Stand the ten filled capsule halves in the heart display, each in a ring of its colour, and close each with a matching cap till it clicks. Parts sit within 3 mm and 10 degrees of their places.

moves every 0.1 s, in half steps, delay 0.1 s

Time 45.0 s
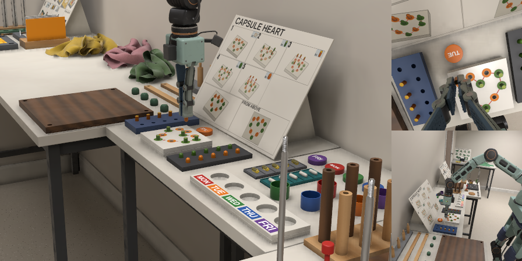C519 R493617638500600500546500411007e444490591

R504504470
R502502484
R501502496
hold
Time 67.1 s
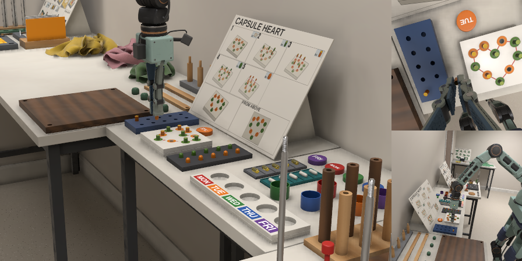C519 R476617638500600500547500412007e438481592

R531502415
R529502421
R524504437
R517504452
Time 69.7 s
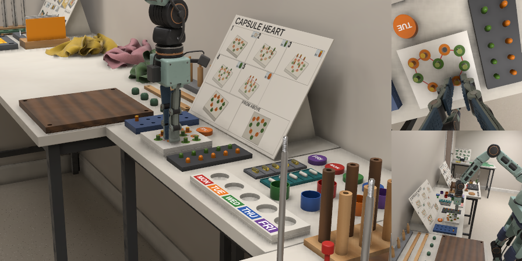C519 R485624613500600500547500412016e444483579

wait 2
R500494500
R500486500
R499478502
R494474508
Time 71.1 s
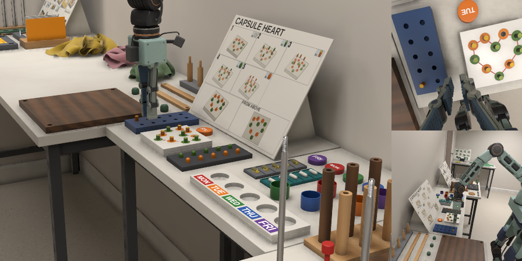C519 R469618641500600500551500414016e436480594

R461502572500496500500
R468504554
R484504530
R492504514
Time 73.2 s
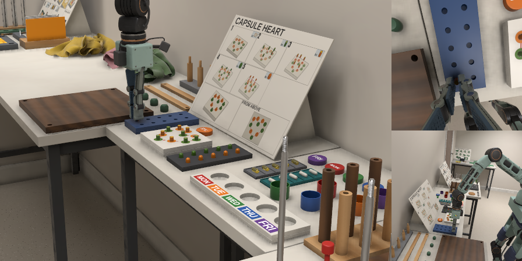C519 R461625655500600500554500416009e433486607

hold
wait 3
R500494500
R500486500
R500476500
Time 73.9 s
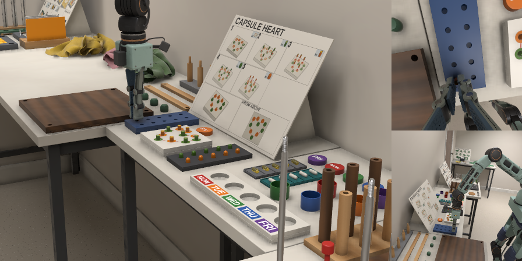C519 R461624655500600500554500416007e433486607

R502472497
R513474487500494500500
R527478475500486500500
R547486460500476500500
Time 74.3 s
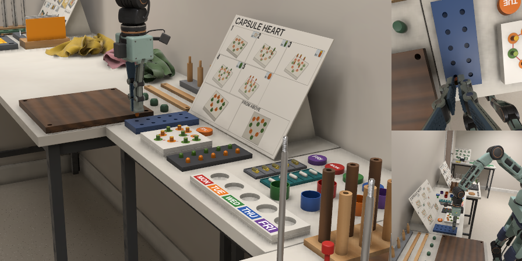C519 R462619654500600500556500417007e432482604

R562496444500468500500
R568500436499464502500
R572500434500462500500e542518434
R571500436500462500500e538520436
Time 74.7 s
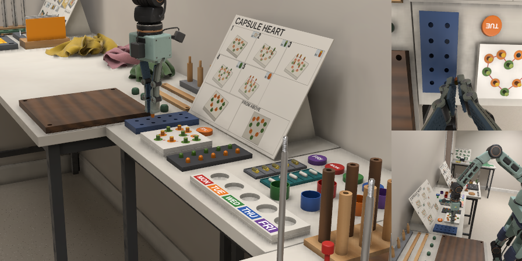C519 R474617643500600500573500431007e439483594

R571500436500464500500
R568502439500464500500
R563504443500466500500
R553504452498474499500
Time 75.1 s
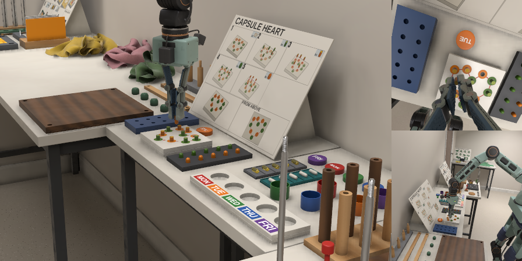C519 R489617630500600500589501454007e446488580

R540504465498480499500
R523504480498488499500
R510504490500494500500
hold
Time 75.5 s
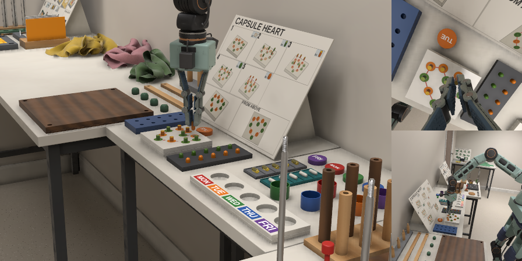C519 R498618622500600500595500468007e449492575

R501500498
hold
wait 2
R499508502
R500516503
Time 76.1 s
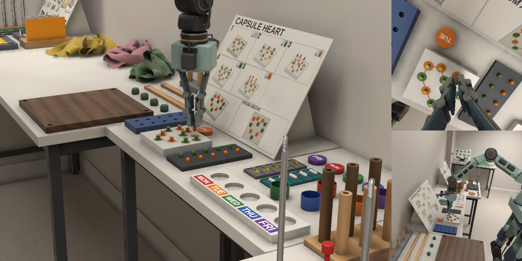C519 R499618622500600500595500470007e450492574

R502520501
R500520500
R500518500
R502512501
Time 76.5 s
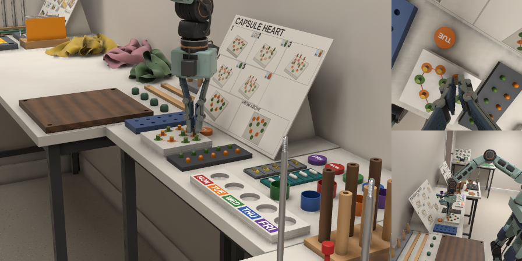C519 R499623622500600500595500470007e451495575

R500508500
R500506500
hold
hold
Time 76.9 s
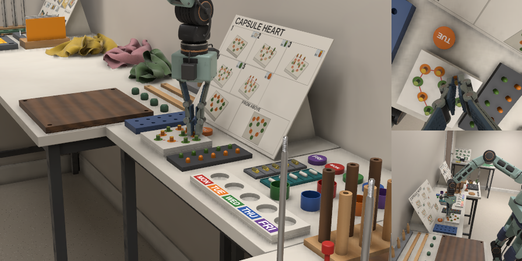C519 R499624622500600500595500470007e451496576

R500500500500500500510
R500500500500500500509
hold
hold
hold
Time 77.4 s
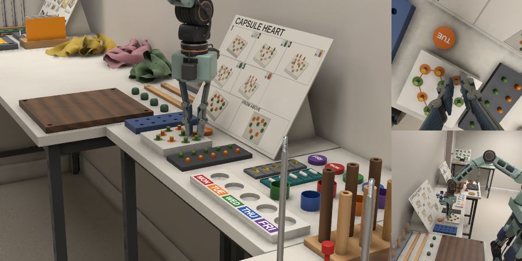C519 R499624622500600500595500470016e451496576

hold
R499494502
R500486500
R501478498
R508474493
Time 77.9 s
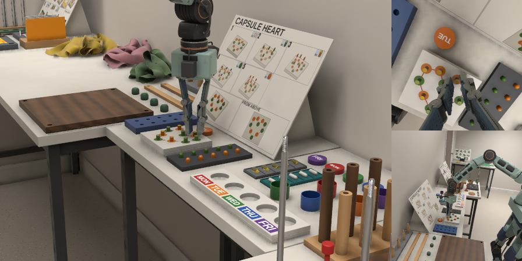C519 R499622622500600500595500470016e451495575

R526478483
R546486467
R560498456
R568504452
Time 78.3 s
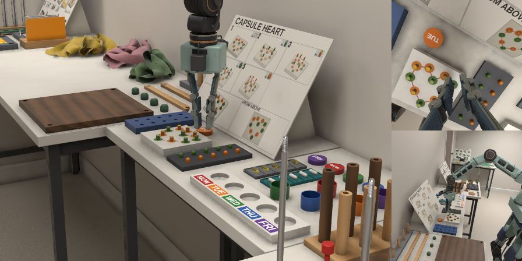C519 R506618617500600500595500470016e451495573

R561508459
R549508467e515536481
R529506479
R515504491
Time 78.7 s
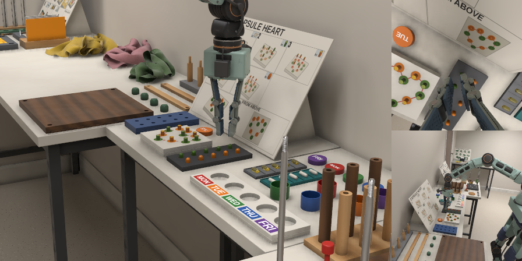C519 R517620609499600500595501470016e455503568

R507504498
hold
hold
hold
hold
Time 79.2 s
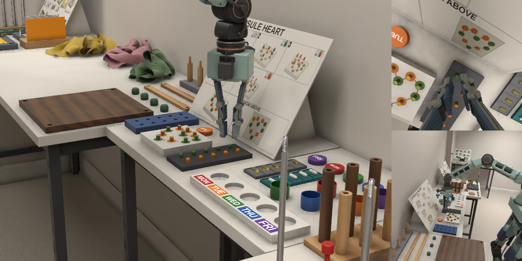C519 R519620608500600500595500470016e455505568

R502508501
R502516501
R502524501
R502524501
R500522500
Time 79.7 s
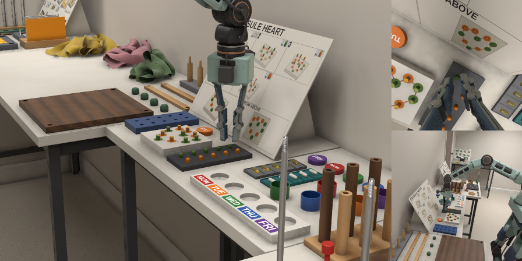C519 R520623608500600500595500470016e456507568

R500514500
R499508502
R499504502
R500502500
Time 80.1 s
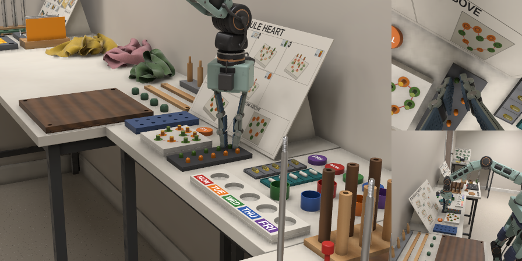C519 R520627608500600500595500470016e457509569

hold
R500500500500500500484
hold
hold
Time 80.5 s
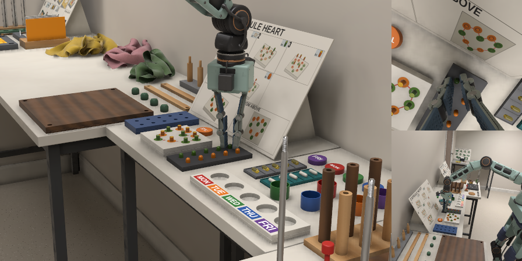C519 R520627608500600500595500470014e457509569

hold
hold
hold
R500492500
R500484500
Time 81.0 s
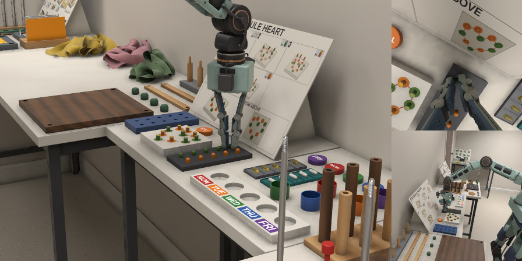C519 R519627608500600500595500470009e457509569

R497474500
R493470502500502500500
R475470509500506500500
R456476514500510500500
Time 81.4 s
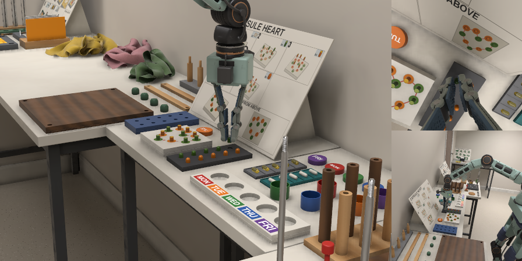C519 R519622609500600500595500469009e456505568

R441486520500514500500
R433496524499516502500
R440502521499516502500
R455504515502512501500
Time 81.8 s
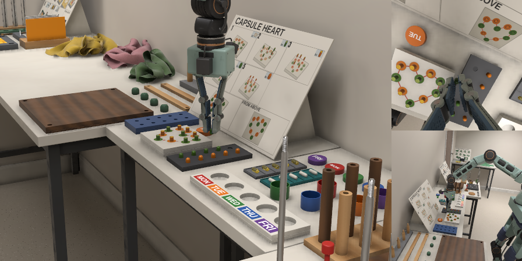C519 R507619613501600500592499460009e451494570

R470504509502508501500
R485502503
hold
hold
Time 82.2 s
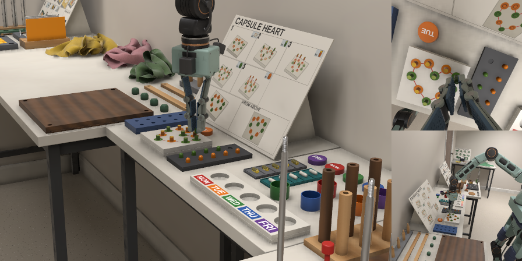C519 R500619615500600500589500454009e449491572

hold
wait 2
R500504500
R499508502
R500510503
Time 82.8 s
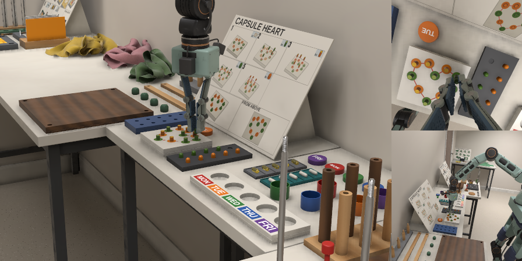C519 R500620615500600500589500454009e449491572

R502508501
R500506500
hold
hold
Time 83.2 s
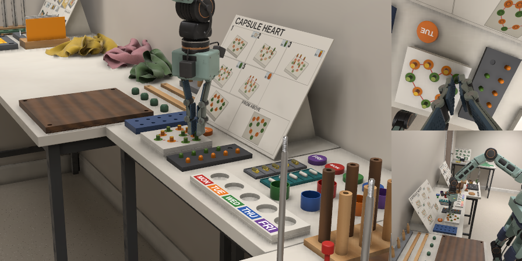C519 R500621615500600500589500454009e450492572

R500500500
hold
hold
R500506500
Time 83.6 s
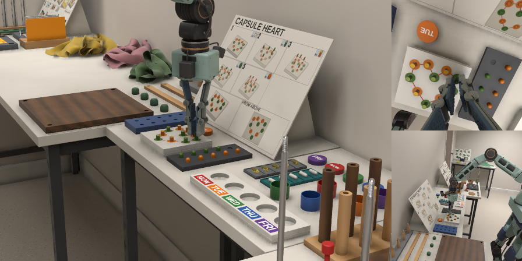C519 R500622615500600500589500454009e450492572

R500512500
R500514500
R498514499
R498516499
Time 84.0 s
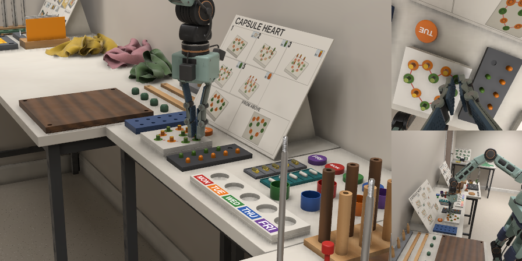C519 R500623615500600500589500454009e450493573

R498518499
hold
R497518500
hold
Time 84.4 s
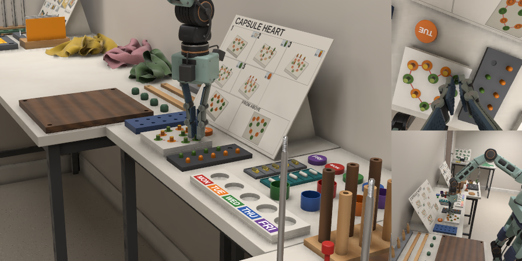C519 R500623615501600501589500454009e451493573

hold
R498510499
R498504499
R498502499
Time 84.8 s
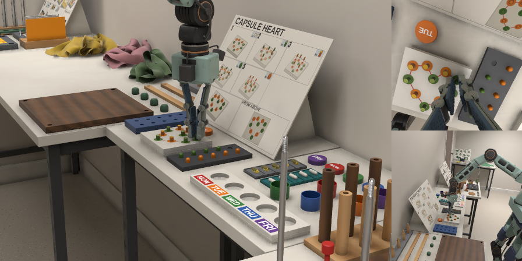C519 R500623615501600500589499454009e450493573

R498500499499500502510
R498500499499500502506
hold
hold
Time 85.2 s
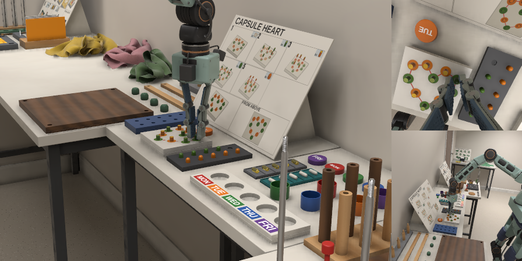C519 R500623615500600500589500454015e450493573

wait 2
R500494500
R500488500
R503480500
R505478497
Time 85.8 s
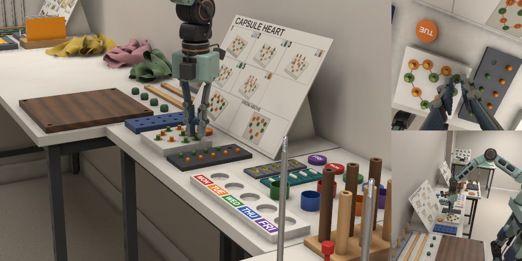C519 R500622615500600500589500454016e450493573

R516482487
R529490477
R539498467
R543502465e513524474
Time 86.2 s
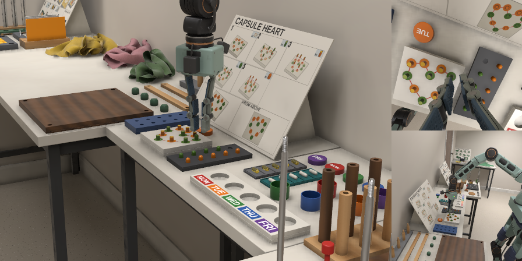C519 R502618613500600500589500454016e450492570

R539506467
R531510474
R520508485
R511506493
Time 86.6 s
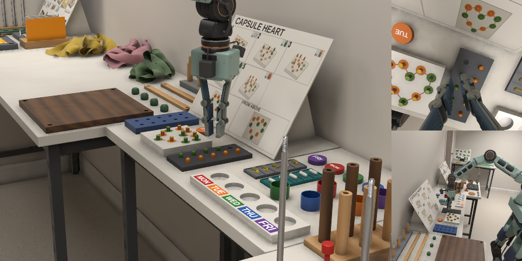C519 R511619606499600500589501454016e453497566

hold
hold
hold
hold
hold
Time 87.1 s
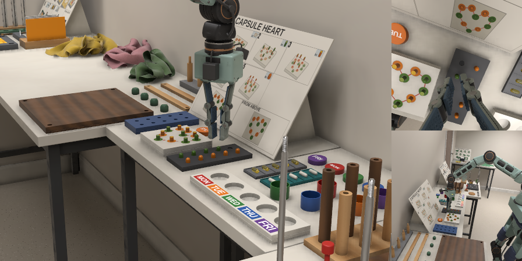C519 R513620605500600500589500454016e453498566

R500508500
R501518498
R501524498
R500524500
R500520500
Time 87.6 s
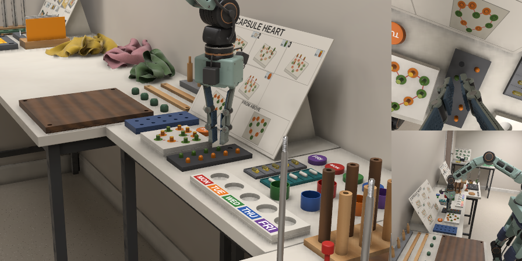C519 R513623605500600500589500454016e454500566

R498516499
R498510499
R500506500
hold
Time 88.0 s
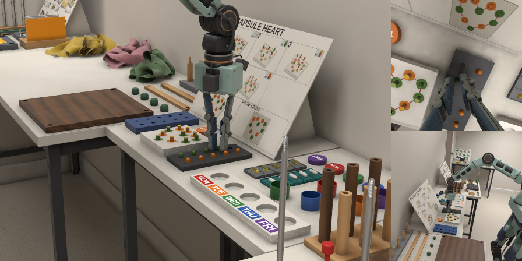C519 R512627605500600500589500454016e455502567

R500500500500500500484
hold
hold
hold
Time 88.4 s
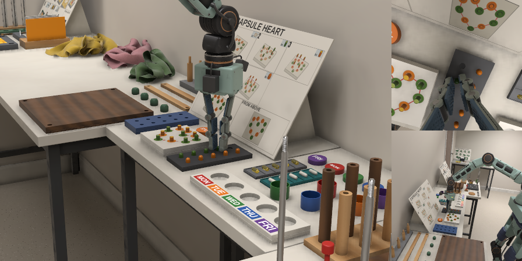C519 R513627605500600500589500454012e455502567

hold
hold
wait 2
R500494500
R500484500
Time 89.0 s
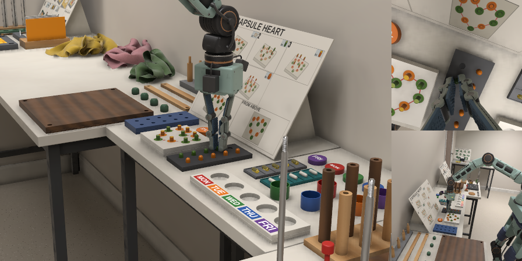C519 R513627605500600500589500454009e455502567

R500474500500502500500
R494470501500504500500
R488468503500512500500
R478474508500520500500
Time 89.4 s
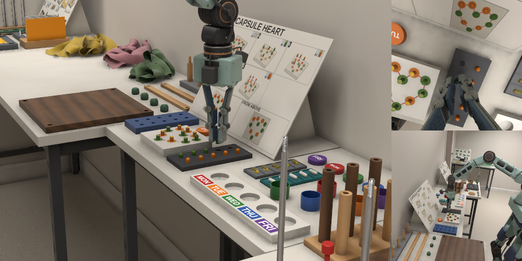C519 R512621605500600500588500452009e453498566

R467484512500528500500
R460494515500534500500
R458500515500538503500
R458502515500540503500
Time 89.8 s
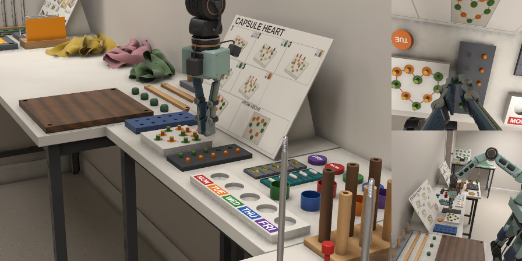C519 R506618607501600500577500436009e450491569

R460502515500538500500
R462500513500534500500
R469502511500528500500
R477504507500522500500
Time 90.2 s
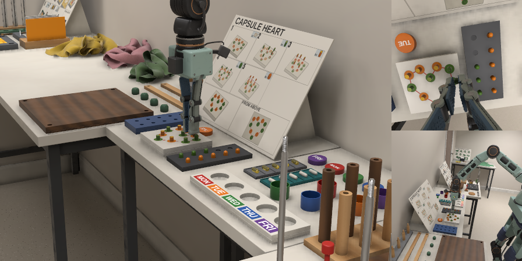C519 R497619610500600500556500417009e446486574

R485504506500512500500
R493502502500506500500
R497502500
hold
